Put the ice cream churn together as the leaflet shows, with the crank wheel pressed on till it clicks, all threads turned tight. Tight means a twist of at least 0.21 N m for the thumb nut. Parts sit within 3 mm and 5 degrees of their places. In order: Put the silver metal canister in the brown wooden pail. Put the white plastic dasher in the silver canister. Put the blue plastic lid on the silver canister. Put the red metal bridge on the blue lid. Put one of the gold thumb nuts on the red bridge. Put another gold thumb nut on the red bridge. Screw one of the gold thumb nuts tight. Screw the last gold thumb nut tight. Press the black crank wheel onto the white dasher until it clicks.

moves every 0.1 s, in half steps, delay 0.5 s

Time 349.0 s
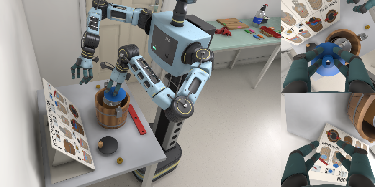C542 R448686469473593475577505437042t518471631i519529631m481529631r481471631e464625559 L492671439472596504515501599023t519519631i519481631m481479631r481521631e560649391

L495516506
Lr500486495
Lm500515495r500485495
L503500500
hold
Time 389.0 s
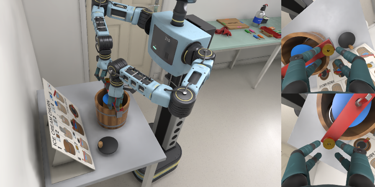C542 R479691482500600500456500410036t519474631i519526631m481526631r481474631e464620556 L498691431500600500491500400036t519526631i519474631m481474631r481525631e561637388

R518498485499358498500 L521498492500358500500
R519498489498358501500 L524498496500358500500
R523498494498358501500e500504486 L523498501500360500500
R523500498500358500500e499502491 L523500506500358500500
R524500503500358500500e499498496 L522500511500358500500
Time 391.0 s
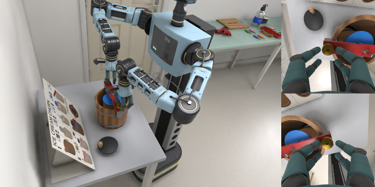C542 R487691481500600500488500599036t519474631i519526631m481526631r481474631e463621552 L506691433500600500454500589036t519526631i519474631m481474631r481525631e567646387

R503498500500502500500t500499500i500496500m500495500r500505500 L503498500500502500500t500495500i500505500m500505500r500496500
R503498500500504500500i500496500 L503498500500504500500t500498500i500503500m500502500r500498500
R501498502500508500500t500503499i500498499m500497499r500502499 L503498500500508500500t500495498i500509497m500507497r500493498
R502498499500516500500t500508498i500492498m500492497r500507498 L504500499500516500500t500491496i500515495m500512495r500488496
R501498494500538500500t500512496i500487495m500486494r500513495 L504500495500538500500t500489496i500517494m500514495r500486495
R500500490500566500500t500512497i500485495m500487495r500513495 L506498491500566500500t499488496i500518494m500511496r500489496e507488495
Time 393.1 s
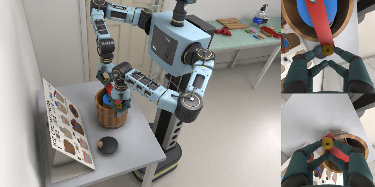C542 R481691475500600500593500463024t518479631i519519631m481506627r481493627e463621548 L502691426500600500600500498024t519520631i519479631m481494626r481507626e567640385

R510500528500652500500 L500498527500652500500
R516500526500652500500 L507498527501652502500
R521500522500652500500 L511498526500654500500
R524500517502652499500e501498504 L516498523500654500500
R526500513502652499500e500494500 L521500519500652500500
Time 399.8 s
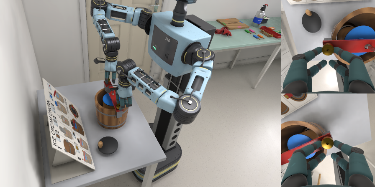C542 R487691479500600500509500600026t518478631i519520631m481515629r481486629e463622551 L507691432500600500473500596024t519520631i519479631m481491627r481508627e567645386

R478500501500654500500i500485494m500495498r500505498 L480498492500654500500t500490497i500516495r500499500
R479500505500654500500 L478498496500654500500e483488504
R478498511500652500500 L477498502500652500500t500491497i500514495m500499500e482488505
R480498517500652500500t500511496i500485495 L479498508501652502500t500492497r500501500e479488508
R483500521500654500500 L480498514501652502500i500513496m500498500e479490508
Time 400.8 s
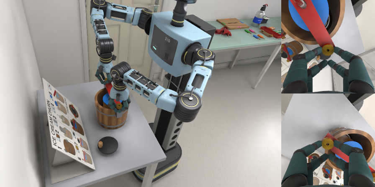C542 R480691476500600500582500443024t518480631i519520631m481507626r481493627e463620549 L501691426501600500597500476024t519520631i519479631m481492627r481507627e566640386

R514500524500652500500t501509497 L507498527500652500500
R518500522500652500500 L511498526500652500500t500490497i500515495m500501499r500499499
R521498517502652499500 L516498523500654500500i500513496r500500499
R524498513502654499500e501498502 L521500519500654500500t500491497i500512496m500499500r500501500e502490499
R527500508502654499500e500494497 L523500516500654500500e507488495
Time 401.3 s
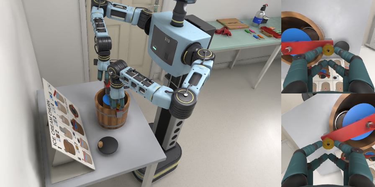C542 R478691480500600500486500401024t518480630i519521631m481507626r481493627e464620554 L498691429500600500522500403024t519520631i519480631m481493627r481506627e562638387

R527500503500654500500e500492493 L525498512500652500500t499489496i501515494m500502499r500498499
R525500497500652500500i500483493 L528498505500652500500t499488496i501516494m500503499r500497499
R523500494500644500500 L526498502500644500500
R517498496500604500500 L519498499500604500500m500503499r500497499
R510498498
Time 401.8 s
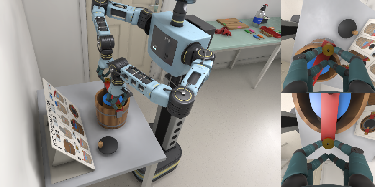C542 R481691484500600500405500468024t519480630i519521631m481507626r481493627e464620557 L499691434500600500423500436024t519520631i519480631m481492627r481507627e560637388

R506498501500522500500
L504498502500506500500t500490497i501514495m500501500r500499500
Lt500493499i500509498m500496502r500504502
Lt500494499i500507498m500494502r500506502
hold
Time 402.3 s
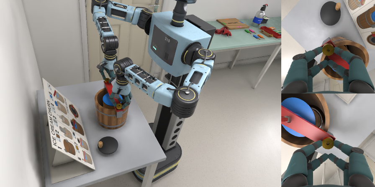C542 R485692483500600500424500564024t519480630i519520630m481507626r481493627e464619555 L504691435500600500406500533024t518520631i519480631m481493627r481506627e563636386

R502498503500496500500t500505499i500492498m500499500r500501500 L502500503500496500500t500497499i500504499m500499500r500501500
R502498503500492500500t500501500i500501500m500499500r500499500 L502500503500492500500t500500499i500501500m500504499r500496499
R499498506500476500500t500498500i500502500m500502500r500498500 L500500503500476500500t500502500i500498500m500502499r500498499
R496500508500452500500t500496500i500504500m500504500r500496500 L495498503500454500500t500504500i500496500m500498500r500502500
R491500509500422500500t500494500i500505500m500512502r500489502e501496509 L491498504500422500500t500506500i500493500m500490501r500511501
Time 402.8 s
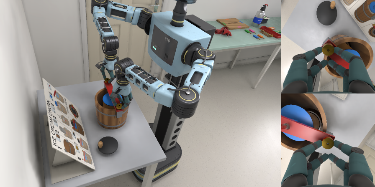C542 R486692483500600500430500572024t519480630i519520630m481507626r481493627e464619555 L504691435500600500409500542025t518520631i519479631m481490628r481509628e563636386

R486500508500394500500t500495500i500505500m500514503r500486503 L484498501500394500500t500506499i500495499m500488502r500514502e484502509
R482498505500374500500t500499500i500502500m500513503r500487503 L480500499500374500500t500502500i500498500m500489502r500512502e484502509
R480498502500362500500m500509502r500491502 L479500495500364500500t500499500m500492502r500508502e486500508
R480500499500358500500 L481500491500360500500r500505501
R481500494500358500500m500503501r500497501 L485498489500358500500m500497501r500503501
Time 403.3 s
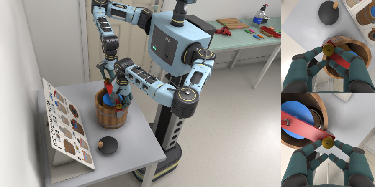C542 R486691484500600500422500563029t519477631i519522631m481508627r481491627e464620555 L504691435500600500405500530029t518523631i519478631m481490628r481509628e563636386

R481500491500358500500m500502501r500498501 L489498484500358500500
R485498486500358500500e498502490 L492500481500358500500
R489498484499358498500e499500484 L495500479500358500500m500499500r500501500
R493498480499358498500e498502480 L499500478500358500500
R498500480498358501500e498502480 L505498479500358500500
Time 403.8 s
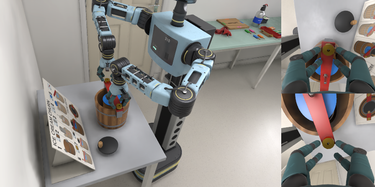C542 R482691484500600500402500481036t519474631i519526631m481524630r481476630e464619557 L500692435500600500415500447037t518526631i519473631m481476631r481524630e560637388

R502500479498358501500e498502477 L511498480500358500500
R505500479498358501500e498502477 L515498482500358500500
R508498480500358500500e498504477 L517500483500358500500
R513498484500358500500e500502476 L518500487500358500500
R517498486500358500500e499504478 L521500492500358500500
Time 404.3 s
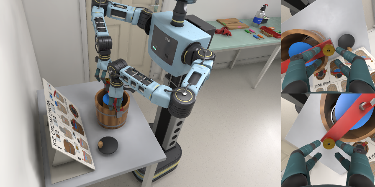C542 R478691482501600501465501406036t519474631i519526631m481526631r481474631e464620555 L498692431500600500501500400036t518526631i519474631m481475631r481526631e561638388

R519498489500358500500e499504484 L524498496500358500500
R523498494500358500500e500502486 L526498502500358500500
R525500497500358500500e499504491 L523498506500358500500
R526500502500358500500e500500493 L522500511500358500500
R523500506500358500500e498502501 L519500513500358500500
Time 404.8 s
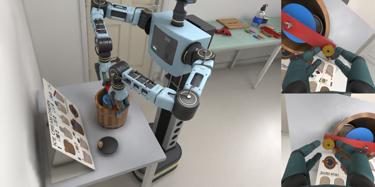C542 R479692477500600500562500422036t519474631i519526631m481526631r481474631e463621550 L500691427500600500586500450036t518526631i519474631m481474631r481526631e565640386

R522500511500358500500e500502503 L517500517500358500500
R519500516499358498500e500502510 L514498520500358500500
R515498518499358498500e501500512 L509498523500358500500
R512498521500358500500 L504498524500358500500
R509500523500358500500 L500500524500358500500
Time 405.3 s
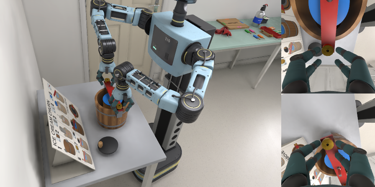C542 R483691475500600500599500513036t519474631i519526631m481526631r481474631e463621547 L505691427500600500588500548036t518526631i519474631m481474631r481526631e569641385

R504500519500382500500 L499500520500384500500
R502500513500426500500 L499500513500426500500e492506506
Le496496501
hold
hold
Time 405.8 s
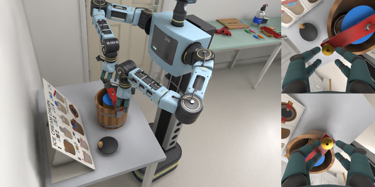C542 R487691478500600500540500592036t519474631i519526631m481526631r481474631e463621549 L507691430500600500505500600036t518526631i519474631m481474631r481526631e568644386

R503498500
Rt499504500i500496500m500495500r500505500 Lt500495500i500505500m500505500r500495500
R503498500 L503498500
Rt500504500i500496500m500495500r500505500 L502496499t500495500i500505500m500505500
R503498500500502500500t500499500i500496500m500495500r500505500 L502496499500502500500t500495500i500505500m500505500r500496500
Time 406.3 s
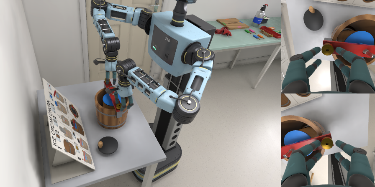C542 R487692481500600500488500599036t519474631i519526631m481526631r481474631e463622552 L506692433500600500454500589036t518526631i519474631m481474631r481526631e567645387

R503498500500504500500t500499500i500496500 L502498499500504500500t500497499i500504499m500504499r500497499
R503498500500508500500t500501500i500499500m500498500 L503498500500508500500t500494498i500510497m500509497r500491497
R502498499500514500500t500507498i500493498m500493497r500507497 L504500499500514500500t500490496i500516494m500513495r500486495
R501500494500536500500t500511497i500487496m500488495r500513495 L504498495501534502500t500490496i500516494m500512495r500487495
R500500490500560500500t500511496i500485494m500486494r500514494e499498491 L504498492501560502500t500488497i500517494m500510497r500490497
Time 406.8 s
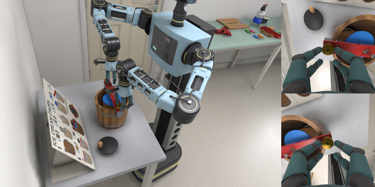C542 R487691480500600500488500599029t519477631i519522631m481521631r481479631e463622552 L507691433500600500454500589027t518521631i519478631m481479631r481521631e567645386

R498498487500592500500t500511497i500485495e499494488 L505498487500590500500m500505498
R496498483500618500500m500494498r500506498e500494483 L503498483500614500500
R491498484500634500500e500498486 L499498481500630500500t500489496i500517494m500502499r500498499
R487500485501640502500r500503499e500498486 L496498481500636500500
R485500489501640502500e501498487 L490498482500638500500t500490497i500515495m500501500r500499500
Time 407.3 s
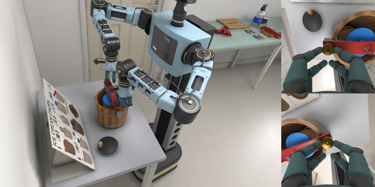C542 R487691480500600500502500600024t518479630i519519630m481511628r481489628e463622551 L507691432500600500466500594024t518520630i519480631m481492626r481508626e567645386

R481500494501642502500e499500496 L487498485500638500500
R479498498498642501500 L485498489501638502500t500489496i500517494m500502499r500498499
R480498502500642500500e501496504 L483498493501638502500
R480500507500642500500 L482498498500638503500t500490496i500516494m500502499r500499499
R482500513500642500500 L480498502498638501500r500499499
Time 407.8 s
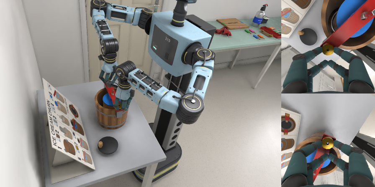C542 R486691476500600500577500563024t518479630i519519631m481507627r481494627e463621548 L507691428500600500548499588024t519519631i519480631m481493626r481507626e569643385

R483498517501642502500 L480498507498638501500e479490508
R488498521501642502500 L482498510500638500500t500489497i500517494m500503499r500497499e477488509
R490498524500642500500i500484494 L484498516500638500500e477488509
R496500525500642500500 L487498519500638500500
R500500527500640500500 L491498521500638500500
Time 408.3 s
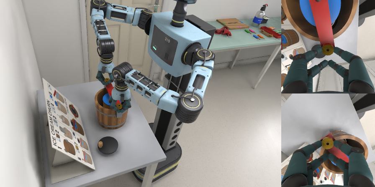C542 R481692475500600500594500467024t518479630i519519631m481507627r481494627e463621548 L503691426500600501600500508024t519519631i519479631m481493627r481507627e568641385

R504498527500640500500e502494520 L494498523500638500500
R508498526500642500500 L500498524500640500500
R512498524500634500500 L503498525500632500500
R513498518500596500500 L505498518500594500500
R510498510500552500500 L505498511500552500500
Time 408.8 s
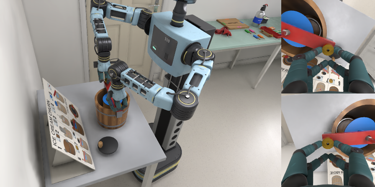C542 R478692478500600500521500402024t518480630i519519631m481507627r481494627e463621552 L498692427500600500561500421024t519520631i519480631m481494627r481507627e564639386

hold
Lt500489496m500502499r500499499
Li500516495m500501500r500499500
hold
R504498502502500499500t501518493i499469485m500484491r500516491 Lt500482493i500526489m500512494r500488494
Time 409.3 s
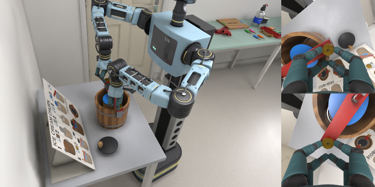C542 R479692483500600500437500422024t518480630i519520631m481507627r481494627e464620556 L498692431501600500479500402024t519520631i519480631m481494627r481507627e561638388

Rt501530485i499455469m500470478r500530477 L506498501500500500500t500472486i500539476m500524483r500475483
R505498504500506500500t500534480i500450460m500465470r500535469 L505498504500508500500t500470484i500542472m500527480r500473480
R508498504500516500500t500535480 L506498505500522500500t499470484i500542473m500526481r500474481
R509498506500530500500t500533481i500452463m500467472r500533471 L509498509500540500500t499470485e497490500
R510498508500544500500t501532483i499453465m500468474r500532473e500498500 L510498510498560501500t499470484i501543472m500526481r500474481
R513498508500562500500t501531483m500469475r500532474e500496500 L512498514498584501500
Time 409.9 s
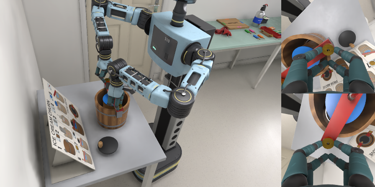C542 R479692483500600500433500425024t518480630i519520631m481506626r481494627e464620556 L498692432500600500474500404023t519520631i519480631m481494627r481507627e560638388

R516498508500582500500t500530484i499454467m500470476r500531475e500496500 L516498516500608500500
R519498506500596500500i499454467e500496500 L516498513500602500500
R521498505500602500500i499454468m500470477r500530476e500496497 L513498508500570500500
R518498505500586500500
R512498504500556500500
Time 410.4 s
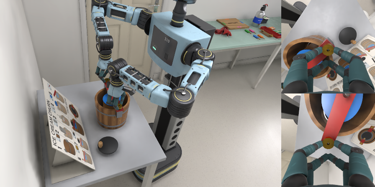C542 R479692483500600500423500436022t518482630i519520631m481504626r481495626e464620557 L498692432500600500455500410022t519519630i519481631m481495626r481505626e560637388

Rt501528485i499455468m500471477
Rt501527487i499457471m500472479r500529479 L507498495
Rt502526487i499458472m500473480r500528480
Ri499459473m500474481r500527481
Rt501520492i499467482m500480487r500521486 Lt500477490i500534482m500521487r500479487
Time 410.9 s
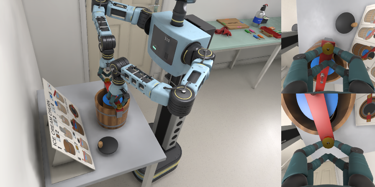C542 R482692485500600500400500493021t517482630i519519631m481505626r481495626e464619557 L499692435500600500414500449021t518518630i519481631m481495626r481505626e560636388

Rt500507498i500488496m500493496r500508496 Lt500492497i500513495m500507496r500493496
Rt499499500i500501500m500501500r500499500 Lt500501500i500499500m500499500r500501500
Rt499497500i500503500m500503500r500497500 Lt500503500i500497500m500497500r500503500
Rt500495500i500504500m500504500r500495500 Lt500505500i500495500m500496500r500504500
Rt501489501i500510500m500516503r500483503 Lt500518500i500483499m500477503r500522503
